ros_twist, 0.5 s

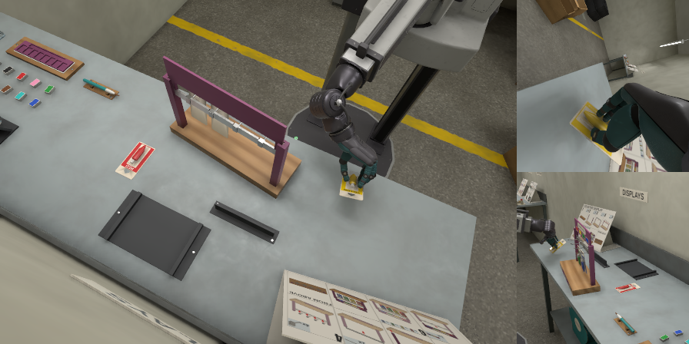R 570 78 82, 47 24 -85, -28 95 11, 21, tips 16 27 122, 22 63 123, 4 63 123, -12 61 120, -27 59 108. Base. Camera 1039 -5 820, -42 -19 -89, -49 87 5

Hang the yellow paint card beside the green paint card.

twist: {linear: {x: -0.006, y: -0.177, z: 0.037}, angular: {x: 0.20, y: -0.66, z: 0.06}}
gripper: {position: 0.006}
thumb: {thumb_x: 0.000, thumb_y: 0.000, thumb_z: 0.000}
index: {index_x: 0.000, index_y: 0.000, index_z: 0.000}
middle: {middle_x: 0.000, middle_y: 0.000, middle_z: 0.000}
ring: {ring_x: 0.000, ring_y: 0.000, ring_z: 0.000}
little: {little_x: 0.000, little_y: 0.000, little_z: 0.000}
cmd_vel: {linear: {x: 0.000, y: 0.000}, angular: {z: 0.000}}
